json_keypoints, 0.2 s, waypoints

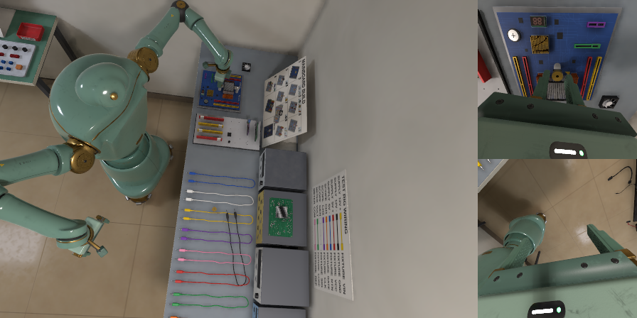R 300 -458 276, 0 0 -100, 0 -100 0, 110. L 384 460 88, 0 0 -100, -12 99 0, 30. Base. Camera 647 -355 1371, 0 34 -94, 91 40 14
{"right": {"points": [299.9, -457.5, 396.2, 299.8, -392.5, 276.2, 299.7, -522.5, 276.3]}, "left": {"points": [383.7, 459.4, 207.6, 381.1, 484.6, 87.7, 387.0, 435.3, 87.5]}, "base": [0.0, 0.0, 0.000]}

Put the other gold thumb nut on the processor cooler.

{"right": {"points": [300.1, -457.7, 396.1, 299.9, -392.7, 276.1, 299.8, -522.7, 276.1]}, "left": {"points": [384.1, 459.5, 224.2, 381.4, 484.6, 104.2, 387.4, 435.3, 104.1]}}
